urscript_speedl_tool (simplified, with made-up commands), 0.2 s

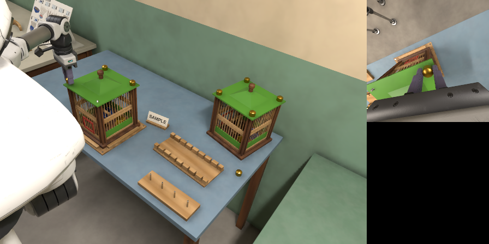R -423 631 1024, 0 100 1, -65 -1 76, 25. Base. Camera 889, 4 63 78, 100 -7 0

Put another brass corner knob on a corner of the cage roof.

speedl(in_tool([0.000, 0.001, 0.024, 0.00, 0.00, 0.00]), a=5)
rq_move(254)
set_base([0.000, 0.000, 0.00])
